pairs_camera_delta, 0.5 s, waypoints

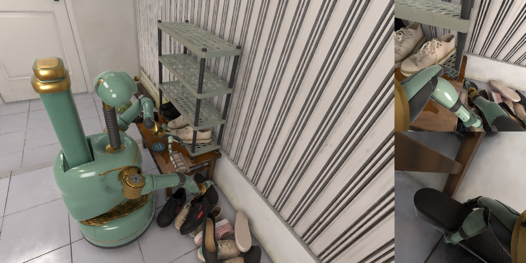R 46 361 1342, -11 45 89, 84 -43 32, 68, tips 13 4 106, 19 85 104, 4 84 105. L -98 93 1053, 43 90 -2, -48 21 -85, 81, tips 13 18 99, 18 -97 100, 4 -98 101. Camera 1150, 9 -78 -62

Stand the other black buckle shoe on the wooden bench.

R: position x=+13 y=-18 z=-33 rotation rx=-1.9 ry=+0.5 rz=-0.9 grip=-14 thumb thumb_x=+1 thumb_y=+37 thumb_z=-4 index index_x=-2 index_y=-26 index_z=+3 middle middle_x=+0 middle_y=-21 middle_z=-2 | L: position x=+0 y=+0 z=+0 thumb thumb_x=+0 thumb_y=+1 thumb_z=+0 index index_x=+0 index_y=+0 index_z=+0 middle middle_x=+0 middle_y=+0 middle_z=+0
